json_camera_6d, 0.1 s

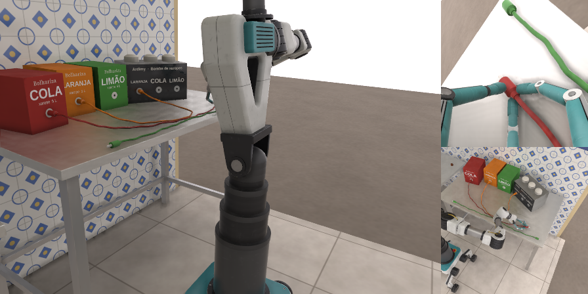R -4 -230 1686, 13 34 93, -16 93 -32, 16, tips 0 -20 200, 11 3 199, -10 3 199. Base. Camera 1178, 4 -94 -33
{"arm": {"position": [-0.004, -0.230, 1.686], "rotation": [0.980, 0.106, -0.170, -0.156, 0.934, -0.321], "gripper": 0.016, "thumb": [0.000, -0.020, 0.200], "index": [0.011, 0.003, 0.199], "middle": [-0.010, 0.003, 0.199]}, "base": [0.000, 0.000, 0.000]}

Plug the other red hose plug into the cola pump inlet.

{"arm": {"position": [-0.004, -0.233, 1.685], "rotation": [0.980, 0.104, -0.171, -0.156, 0.932, -0.327], "gripper": 0.013, "thumb": [0.000, -0.018, 0.199], "index": [0.010, 0.006, 0.200], "middle": [-0.007, 0.004, 0.200]}, "base": [0.000, 0.000, 0.000]}
